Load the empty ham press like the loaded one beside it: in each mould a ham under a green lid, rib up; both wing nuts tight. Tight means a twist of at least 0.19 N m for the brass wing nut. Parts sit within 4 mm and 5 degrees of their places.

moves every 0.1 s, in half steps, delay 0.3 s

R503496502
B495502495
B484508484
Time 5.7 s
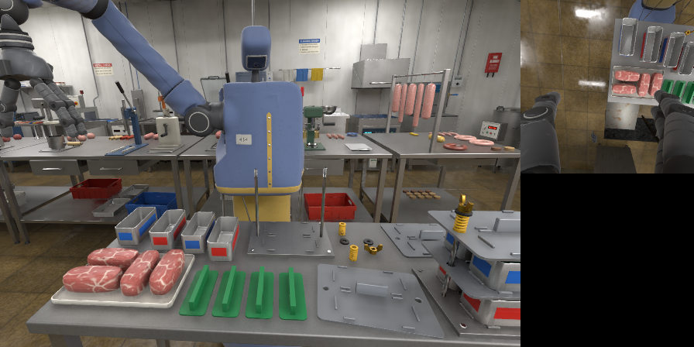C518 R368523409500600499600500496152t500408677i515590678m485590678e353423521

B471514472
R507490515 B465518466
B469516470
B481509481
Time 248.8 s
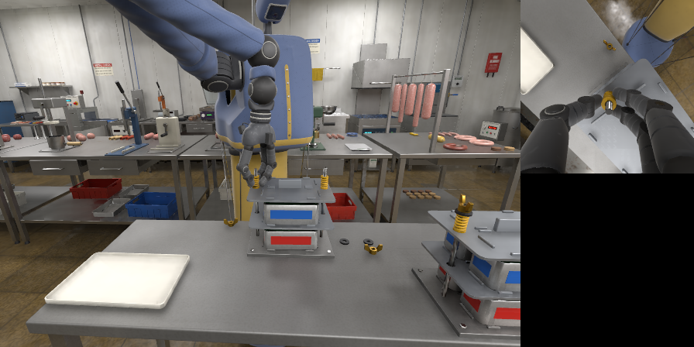C518 R498568440491600503574505567013t500480677i515519679m485514678e414431419

R500460503m500511500
R500476503e489486512
hold
hold
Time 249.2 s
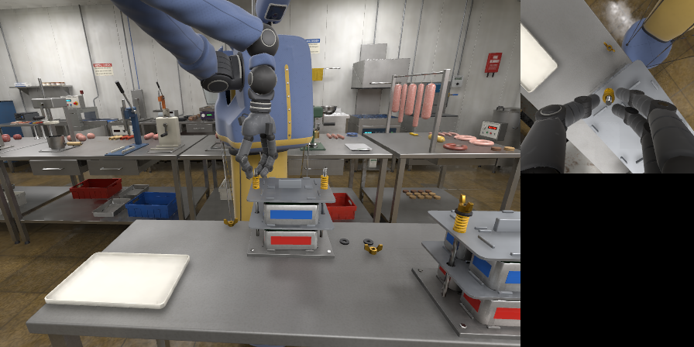C518 R498561440491600503574505567026t500474677i515524679m485522678e412427421

hold
Rt500499500m500501500
Rt500491503i500509502m500510503
Rt500474506i500526504m500525504
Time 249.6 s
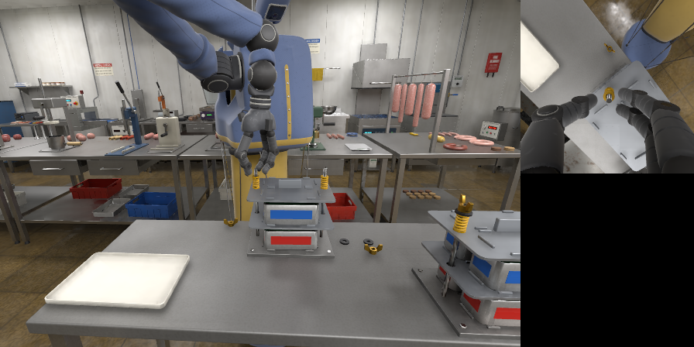C518 R498560440491600503574505567033t500472677i515527679m485527678e411425423

Rt500451503i500547503m500547503
Rt500451498i500548498m500548498
Rt500464494i500533496m500534496
Ri500520495m500520495
Rt500492497
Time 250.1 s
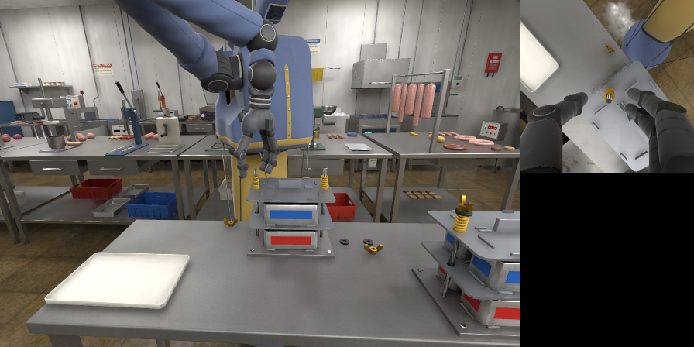C518 R498560440491600503574505567085t500445683i515553683m485552683e411425423

Rt500496499
Rt500498500m500502500
R503494502t500505500i500496500m500496500
R513478502t500513500i500488500m500488500
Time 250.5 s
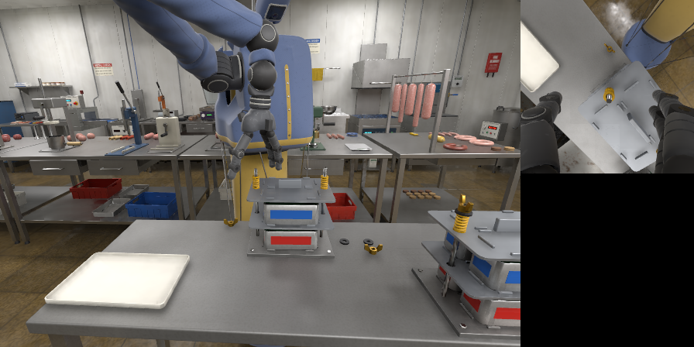C518 R498560440491600503574505567152t500409677i515589678m485589678e411425423

R529462501i500488500m500488500
R558462498t500510499i500489499m500489499
R584474495500502500500t500507500i500489500m500489500e570482487
R603486492501504498500t500506500i500489500m500489500e589488481
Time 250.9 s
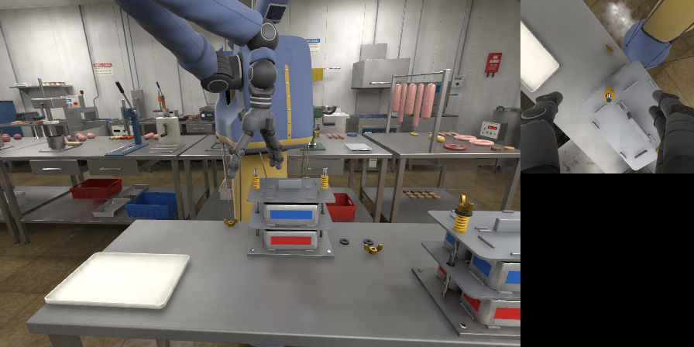C518 R499558440491600503574505567147t500414677i515584679m485584679e412424423

R609494491500506497500t500506500i500488500m500488500e588498478
R610498492500506497500t500507500i500488500m500488500e589506477
R608496492499506494500t500508500i500488500m500488500e585508483
R606492494499508494500t500508500i500488500m500488500e580506487
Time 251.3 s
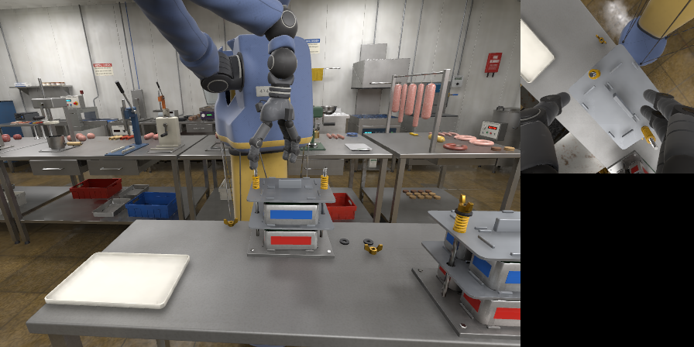C518 R514552439491600504575504566121t500426677i515569678m485569678e426419421

R606492494499508494500t500509500i500488500m500488500e580508489
R608498492498508496500t500509500i500488494m500488494e580512489
R608510492498508496500t500509500i500488489m500488489e583522489
R601532495499508494500t500509499i500487483m500487483e579538484
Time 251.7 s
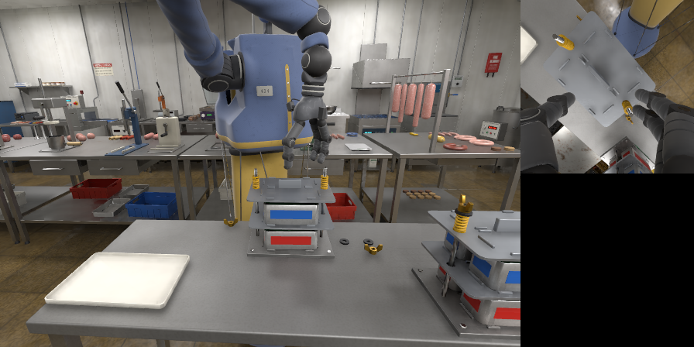C518 R537552436493600504578503562097t500435677i515555678m485554678e447419417

R588554495498508493500t500510499i500489487m500489487e574550480
R574574495498510493500t500512492i500496493m500496493e567562477
R562586496496510495500t500512487i500497498m500497498e559570477
R551594498496508495500t500512484i500497500m500498500e549574477
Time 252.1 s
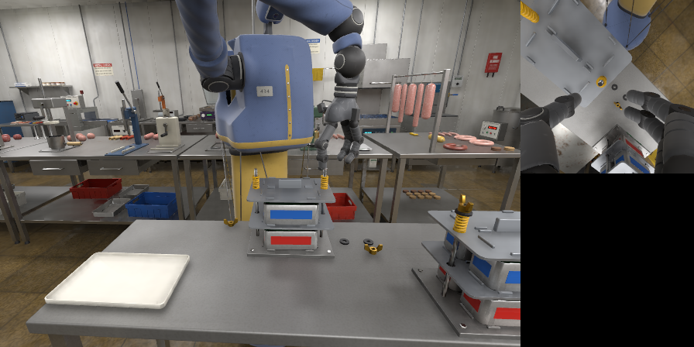C518 R562556434496600504582501557065t500447676i515535664m485535664e470425414

R544598500498508493500t500511489i500497500e545580479
R538600499499508494500t500503501i500499500e540582480
R534602501498508496500t500496504m500499500e540584483
R533604499496508495500t500500498e538584486
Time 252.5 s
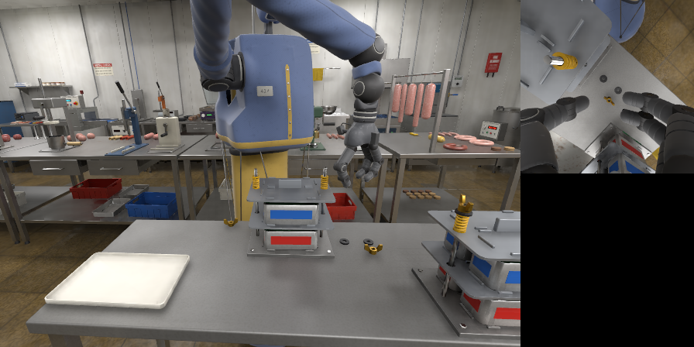C518 R575575433499600503586499552044t500464661i515530660m485531660e483440410

R530604500496506495500t500503495e534584488
R526600499498506496500t500504496e532582491
R520592500t500503499
R513574502
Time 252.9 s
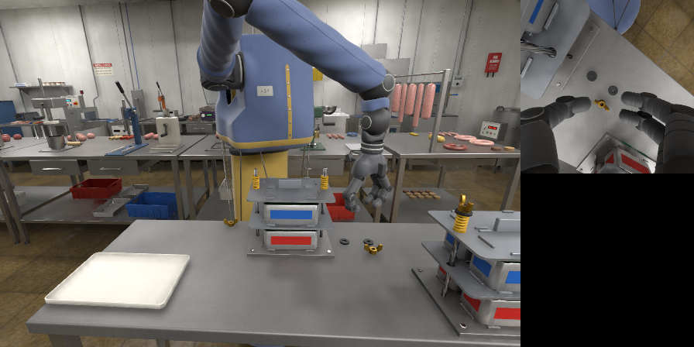C518 R582594433501600503588497547044t500464662i515530660m485530660e490452408

R506554502497502498500
R503526502
R500508503
hold
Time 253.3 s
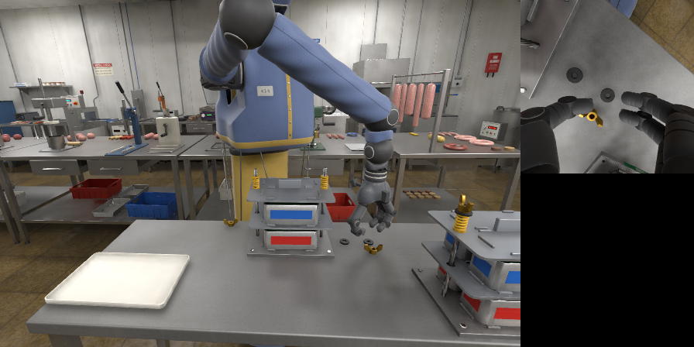C518 R587615432503600503590496544039t500469658i515530660m485530660e497470407

hold
hold
R502502501
R502504501
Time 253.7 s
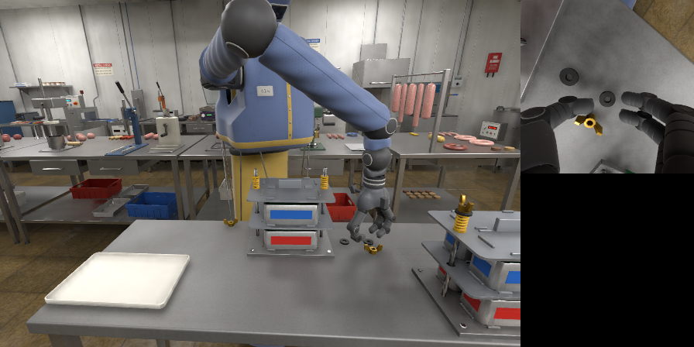C518 R587617432504600502590496544038t500469658i515530660m485530660e497471407

R502506501
R500506503
R500508503
R500510503
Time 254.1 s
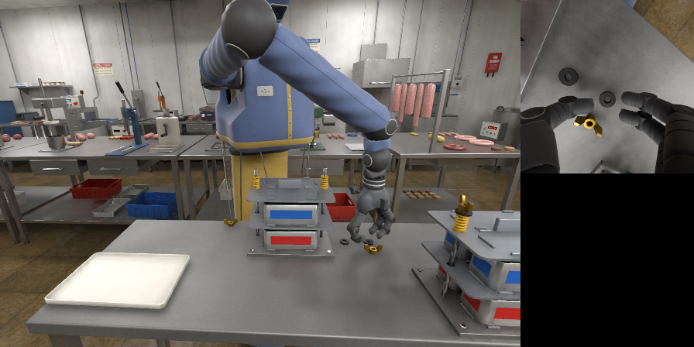C518 R587618432504600502590496544038t500469658i515530660m485530660e497471407

R500510503e504508501
R500510503e504506501
R502510501
R500510503
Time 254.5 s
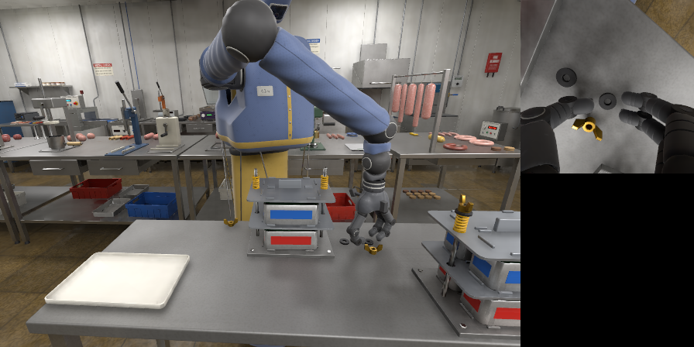C518 R587620432504600502590496544038t500469658i515530660m485530660e498473407

R500510503
R502496504
hold
Rt500500501
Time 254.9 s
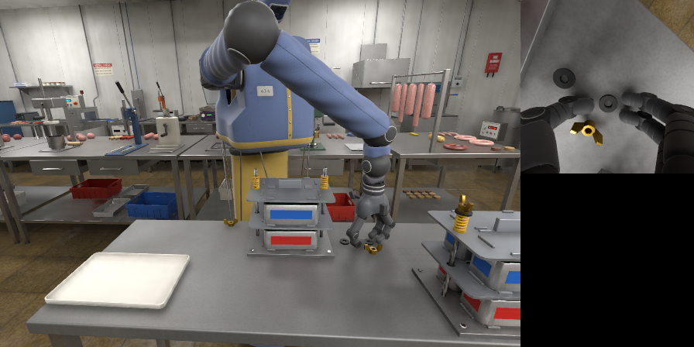C518 R587622432504600501590496544038t500469658i515530660m485530660e498474407

hold
hold
hold
Rt500505500i500495500m500495500
hold
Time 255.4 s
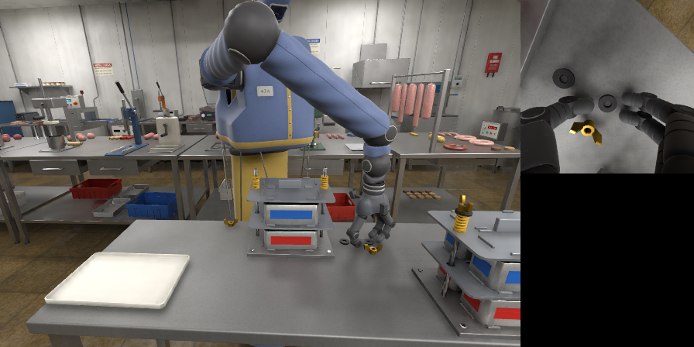C518 R587622432504600502590496544038t500469659i515530660m485530660e498474407

Ri500495500m500495500
Rt500503500i500495500m500495500
Ri500495500m500495500
Rt500502500i500495500m500495500
Rt500503500i500495500m500495500
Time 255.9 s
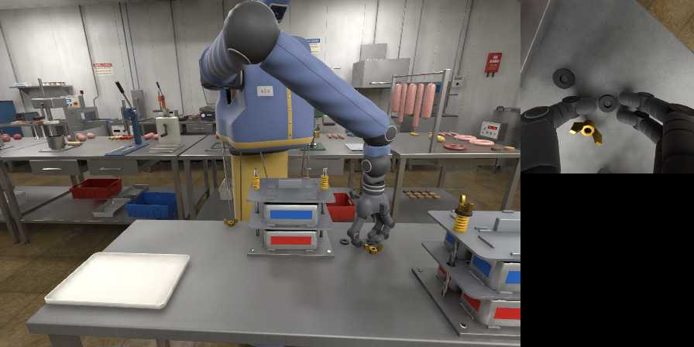C518 R587622432504600502590496544029t500474659i515525660m485525660e498474407

Rt500504500i500495500m500495500
Rt500504500i500495500m500495500
Rt500499500i500499500m500499500
R500500503t500501499i500499499m500499499
